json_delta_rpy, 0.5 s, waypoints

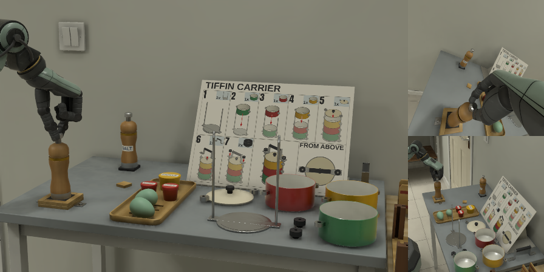R 458 -209 178, 0 0 -100, 86 -50 0, 0, tips 8 42 148, 32 68 150, 8 54 84, -14 51 75. Camera -801 -901 489, 94 25 -22, 26 -97 1

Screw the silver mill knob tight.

{"arm": {"position": {"x": -0.4, "y": 0.0, "z": 0.1}, "rotation": {"roll": 0.0, "pitch": 0.0, "yaw": -0.1}, "thumb": {"thumb_x": 14.4, "thumb_y": 4.4, "thumb_z": -2.2}, "index": {"index_x": -8.7, "index_y": -4.2, "index_z": -3.3}, "middle": {"middle_x": 0.0, "middle_y": -0.1, "middle_z": -0.8}, "ring": {"ring_x": 0.0, "ring_y": 0.0, "ring_z": 0.1}}}
